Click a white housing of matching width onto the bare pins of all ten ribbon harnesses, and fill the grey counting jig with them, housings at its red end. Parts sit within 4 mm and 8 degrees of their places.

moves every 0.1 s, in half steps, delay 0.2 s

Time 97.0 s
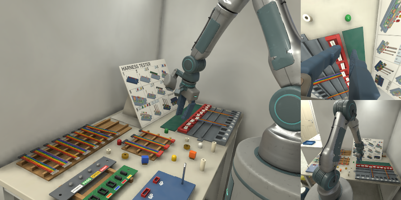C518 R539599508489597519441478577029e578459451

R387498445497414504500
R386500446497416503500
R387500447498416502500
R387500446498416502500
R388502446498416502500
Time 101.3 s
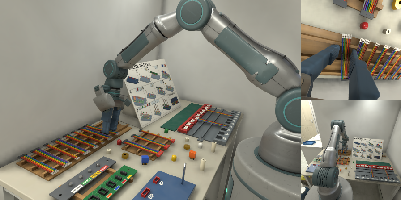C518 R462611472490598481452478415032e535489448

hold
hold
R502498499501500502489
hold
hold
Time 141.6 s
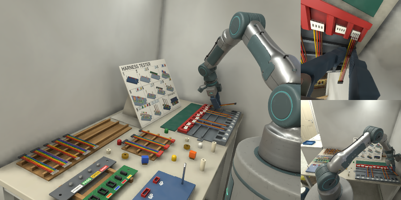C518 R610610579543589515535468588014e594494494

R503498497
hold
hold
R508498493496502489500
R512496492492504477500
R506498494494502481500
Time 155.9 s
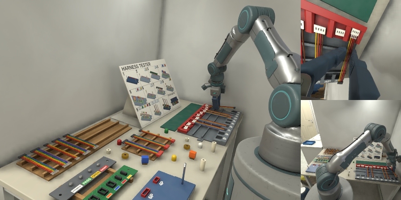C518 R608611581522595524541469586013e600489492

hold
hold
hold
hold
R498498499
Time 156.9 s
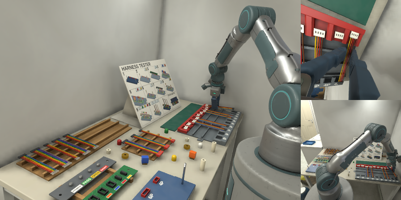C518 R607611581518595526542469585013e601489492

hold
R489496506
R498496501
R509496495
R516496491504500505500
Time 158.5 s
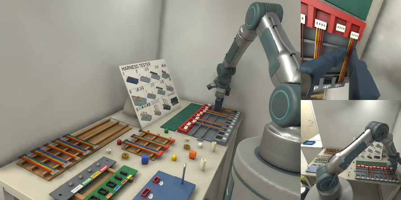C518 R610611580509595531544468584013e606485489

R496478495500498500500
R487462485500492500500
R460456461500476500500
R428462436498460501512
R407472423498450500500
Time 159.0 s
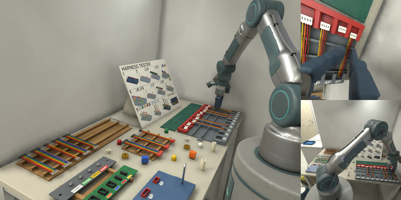C518 R608606578508595531540468586016e605483488

R402482416498448500500
R400488414498446500500
R399488412498444500500
R398490413496444499500
R398492412496444499500
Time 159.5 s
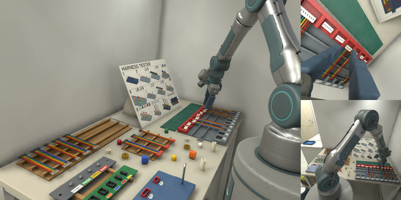C518 R583601557495595531497469595028e598470475

R398494415497444501500
R398494414497444501500
R399494413497444501500
R398494413497444500500
R398494413497444500500
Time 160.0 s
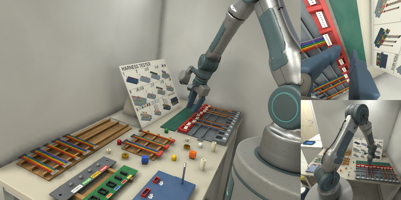C518 R556600535482596523450471582028e589464465

R399496412497444500500
R398496412500444500500
R398496412500444500500
R399498412497444499500
R399498413498444499500
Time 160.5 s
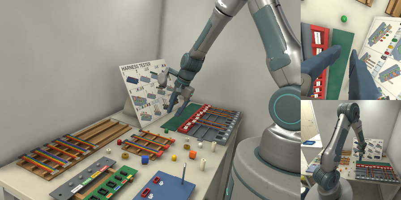C518 R528599513475596512416472547028e578462456

R398498414500444500500
R399500413500446500500
R399500415500446500500
R398500415498444500500
R399500414498444500500
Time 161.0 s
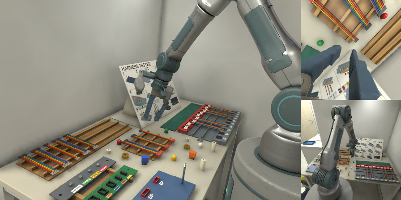C518 R502599490475597499403475500028e565464449

R399500414500446500500
R400502414502446501500
R400504416500446500500
R402504416500446500500
R402506418500446500500
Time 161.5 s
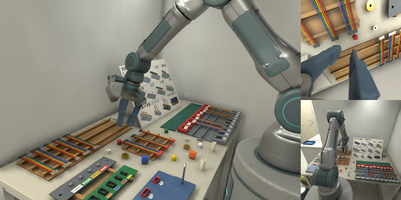C518 R474600468480597488415476453028e550471442

R403510418501448501500
R410514423501452502500
R434520443501462502500
R458524464499476503500
R482516484498488501500
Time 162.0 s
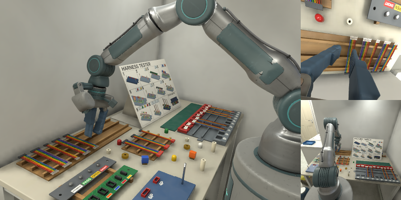C518 R449603447488598482446478419028e532485434

R496504495
hold
hold
hold
hold
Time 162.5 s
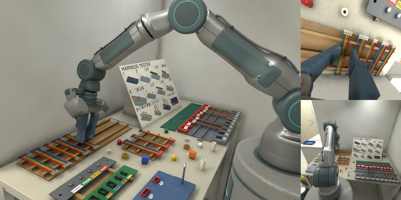C518 R445607444490597480453478415028e527491433

hold
R503498503
hold
R503498503
hold
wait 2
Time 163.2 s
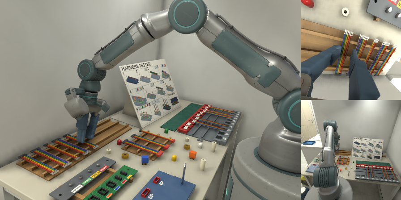C518 R445607445489597480453478415028e528491433

R507508502
R510518503
R507522502
R504516500501500502500
R502510499
R502504499500500500485
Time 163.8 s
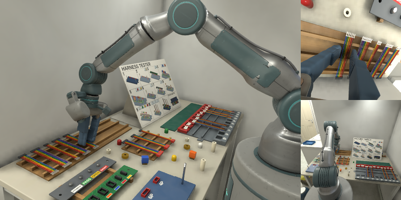C518 R446610445489597480453478415028e527492433

hold
hold
hold
R503494501
R503478501
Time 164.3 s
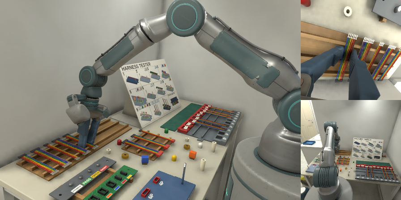C518 R446612445489597480453478415021e526493433

R507458502501506502490
R533444508501528504500
R564442519502552504500
R591454535502572504500
R604472547503582505500
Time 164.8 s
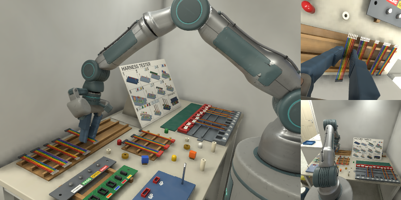C518 R449605446486597482446478419021e531486433

R608486556504582504500
R611490561504576501500
R610492566504572500500
R607494570506570501500
R607496571506568500500
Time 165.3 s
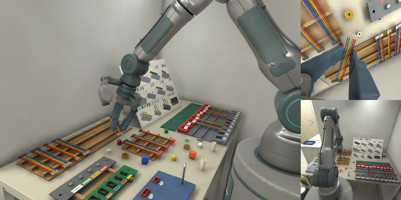C518 R476598458475597499407475473021e551466433

R606496574506564499500
R605496576506562498500
R604496578506560497500
R603498580505560497500
R603498582507558496500
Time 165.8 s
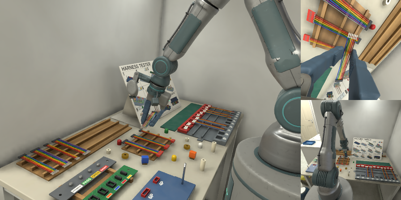C518 R504597477479596517409474531021e565459435

R601498581506556495500
R602498581506556494500
R602498583505556496500
R602498583504554496500
R602498581505554494500
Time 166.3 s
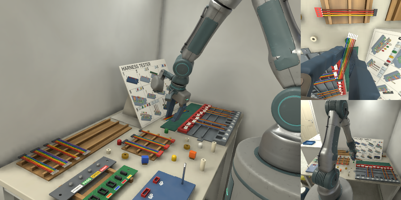C518 R531598497493596528437474573021e574457442

R602498581505554494500
R601498581504552493500
R601500582503552493500
R602500581503552492500
R601502579503552495500
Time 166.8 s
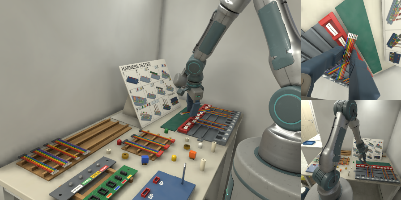C518 R556598516508595529474474593021e581459453

R601504577503554494500
R600506575502552492500
R591518568502548494500
R576528554501540494500
R545536531501522496500
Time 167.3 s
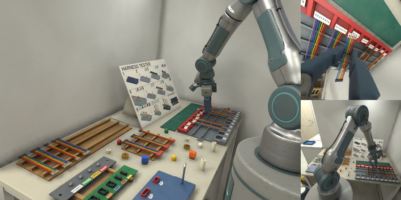C518 R585600539526594520525473593021e588466467

R515536512
R501522502501500497500
R499508498
hold
hold
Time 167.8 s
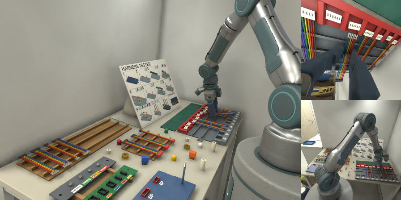C518 R595609546532594515541472587021e590475478

hold
hold
hold
R500498496
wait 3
R496500500497498499500
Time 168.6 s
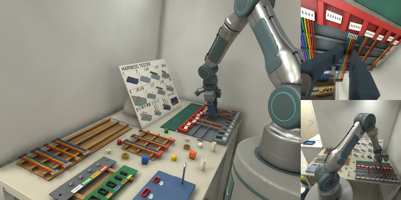C518 R595609546532594515541472587021e590475478

R492504503494498500500
R491504503496498499500
R492500503
R492496501
R491496503
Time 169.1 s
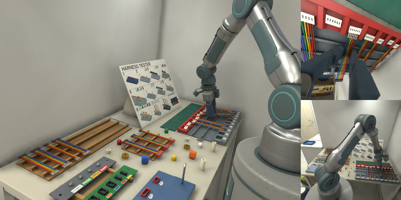C518 R594610547532594512540475588021e589476479

R489496504
R491496503
R492498503
R494498502501500502500
R494500502503500508500
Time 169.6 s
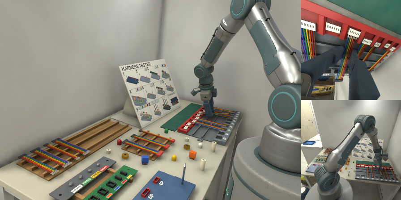C518 R591610548532594513540475588021e587477480

R496500501507500512500
R499500498
hold
hold
hold
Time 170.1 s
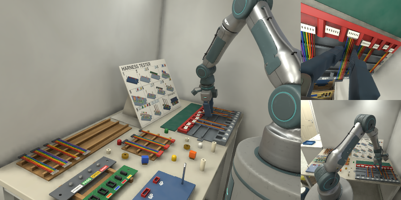C518 R590610549527595515541474588021e589476479

R496496501501500502500
R492496503
R491498503
R487498505
R486498507503500501500
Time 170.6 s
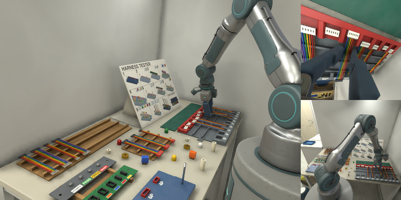C518 R589610549526595515541475588021e588477480

R486496507
R486496507503500503500
R488496507
R498496501
R509494495
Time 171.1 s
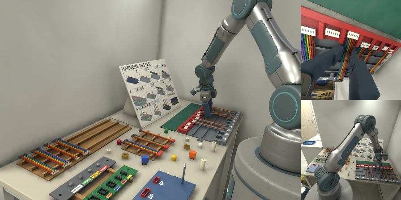C518 R589611549527595515541475588021e588477480

R514494491505500509500
R519494487507500514500
R517496488511500519500
R510498492511500519500
R504500494
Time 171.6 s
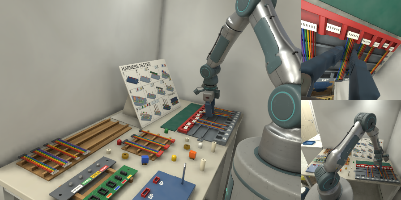C518 R591610548520596519543474586021e591474478

R501498497501500504500
hold
hold
hold
R501498497
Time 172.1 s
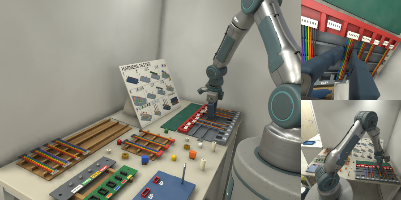C518 R592610547513596523545474585021e595472476

R501500497499500498510
R501498497499500498504
R499494498
R494484489497496499500
R484466484497490499500
R453462461494472496500
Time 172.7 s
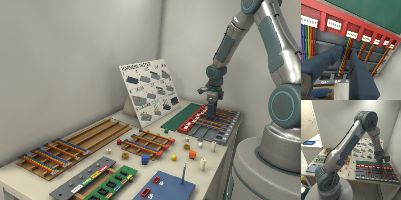C518 R592610547514596523545474586025e595472476

R421472437489456493512
R402482423487444491500
R398488419487440492500
R395490418486440493500
R395492418486438493500
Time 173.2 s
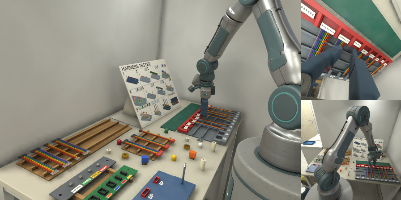C518 R574603534512597520510479597031e588466467

R395494416486438496500
R395494416486440497500
R396494417486440497500
R394496417486438497500
R394496417487438499500
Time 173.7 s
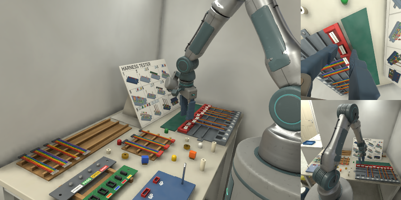C518 R546602512509599514455491589037e576463456

R394498418488438499500
R394498417489438500500
R394498416488436502500
R394498416489436502500
R394498419490438503500
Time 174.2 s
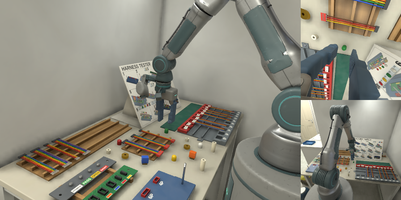C518 R517601491505600508414500550037e563464447

R393498418490438502500
R394500419490438502500
R393502419491438505500
R393502419492438506500
R394500418493436505500
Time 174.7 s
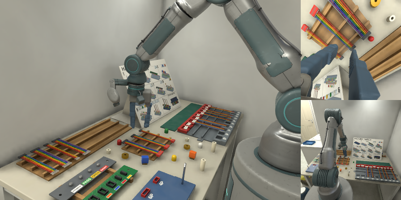C518 R489601470502600502400502494037e550469438

R394502418492436506500
R394504418491438507500
R395506420494438508500
R396508421494438508500
R401510425495442509500
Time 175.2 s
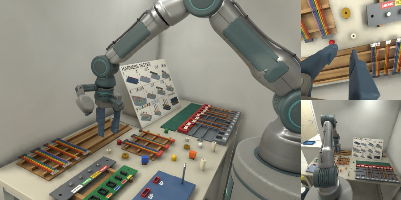C518 R460602448498600496420496440037e536479430

R424516444497456508500
R451520464497470507500
R477514484
R493504495497496504500
hold
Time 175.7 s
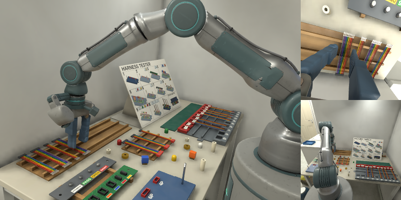C518 R440607433496600492451491413037e524493423

hold
R501498502500500500500
hold
hold
hold
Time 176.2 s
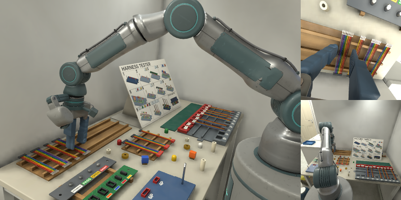C518 R439607433495599491452490413037e523494423

hold
hold
R504496503
R504496505
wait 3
R504508500
R505518502
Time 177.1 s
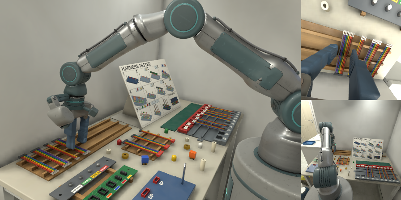C518 R440607434495599491452490413037e523494423

R505522502
R504518503
R503512501
R503506501500500500485
hold
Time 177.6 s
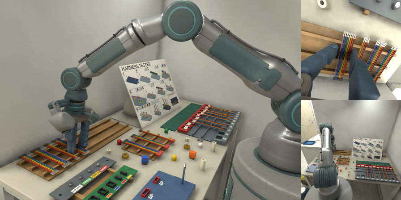C518 R440612434495599491452490413037e522496424

hold
hold
R502492499
R503476501
R508458503500504500490
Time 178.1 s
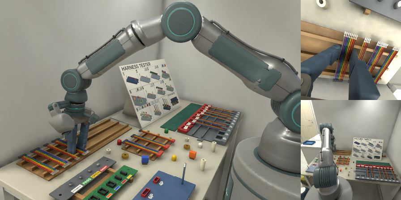C518 R440613434495599491452490413029e522496424

R532446516501520502500
R561444532502538504500
R587454548502556503500
R600470555502568503500
R608484558504572502500
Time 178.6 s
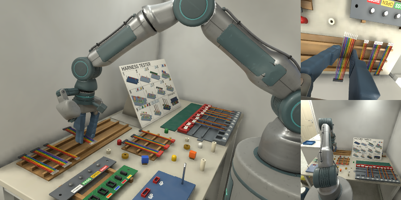C518 R449602438491599493436489424029e529486424

R610488560506572500500
R610490559507574500500
R611492561506574501500
R611492559506574500500
R611494561506574499500
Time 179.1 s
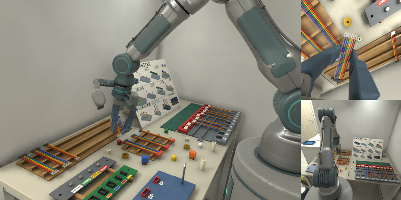C518 R477598454488599504402489481029e547468428

R612496560506574496500
R613498561506576495500
R612498561505576497500
R612498563507574495500
R612498562506574494500
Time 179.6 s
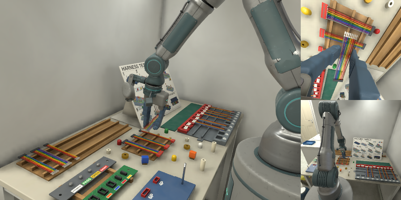C518 R507597470495599514413489548029e561460432

R611500561505576494500
R611502561504576493500
R611502561503574492500
R610502562502574492500
R610502561501574492500
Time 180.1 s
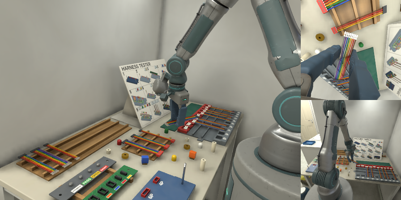C518 R537598485510598515464490593029e571457439

R608504561502574492500
R606510559501572492500
R594522551499564492500
R576534541501550494500
R544540523501528496500
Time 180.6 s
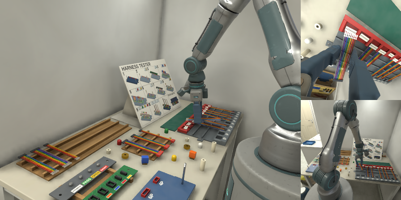C518 R566601501521598503530491595029e580459451

R515538509501510497500
R500522500
hold
hold
R500498500
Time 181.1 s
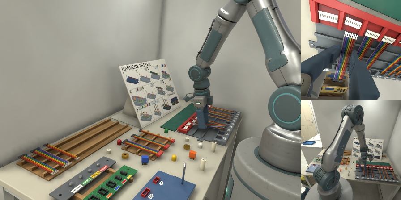C518 R573609505524597499546490588029e580465462

R500500500
hold
hold
hold
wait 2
R500498496
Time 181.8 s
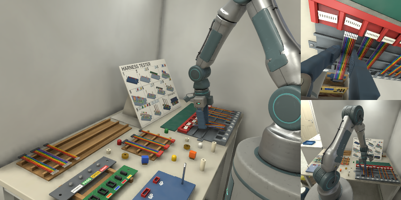C518 R573609505524597499546490588029e580465462

R499498494
hold
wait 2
R496498500495498498500
R492500502491498495500
R490502503
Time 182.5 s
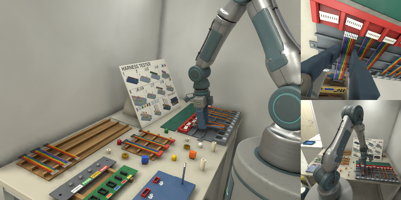C518 R573609505524597499546490588029e580465462

R490500503
R492498502
R493498503
R491498504
R491498504
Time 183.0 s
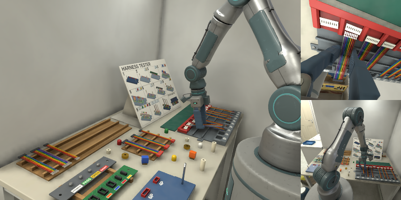C518 R570610506526596495545493589029e578467464

R492498502
R494498501501500502500
R495500503504500509500
R496502502507500514500
R499500498505500511500
